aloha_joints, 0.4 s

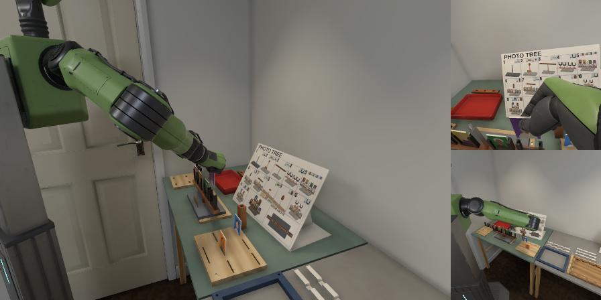R joints -39 71 121 -32 126, 413 -339 229, 40 49 -77, 75 -66 -3, 0, tips 15 40 124, 16 53 126, 7 43 70, -10 38 60. Torso joints 845. Base. Camera -262 -892 558, 78 56 -28, 58 -82 -3
[-0.682, 1.240, 2.120, -0.552, 2.207, 0.00, 0.015, 0.040, 0.124, 0.016, 0.053, 0.126, 0.007, 0.043, 0.070, -0.010, 0.038, 0.060, 0.845, 0.000, 0.000, 0.000]

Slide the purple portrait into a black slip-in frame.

[-0.683, 1.252, 2.125, -0.556, 2.217, 0.00, 0.016, 0.051, 0.120, 0.019, 0.042, 0.121, 0.006, 0.043, 0.071, -0.010, 0.038, 0.060, 0.822, 0.000, 0.000, 0.000]
